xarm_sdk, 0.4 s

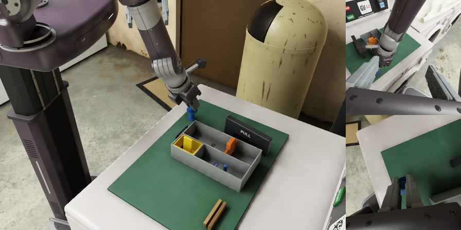R 427 23 69, 25 44 -86, 86 -51 -1, 14. L 275 61 316, 32 -75 -58, -93 -37 -4, 94. Camera 577 -749 680, -21 74 -64, 96 27 0
right.set_servo_cartesian([427.2, 22.7, 69.1, -179.5, -30.1, 59.2])
right.set_gripper_position(130)
left.set_servo_cartesian([274.8, 60.7, 315.5, -176.3, -54.7, -71.5])
left.set_gripper_position(850)

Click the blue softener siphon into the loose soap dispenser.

right.set_servo_cartesian([426.7, 21.5, 110.5, -179.5, -30.2, 59.2])
right.set_gripper_position(0)
left.set_servo_cartesian([274.9, 60.8, 315.5, -176.1, -54.7, -71.6])
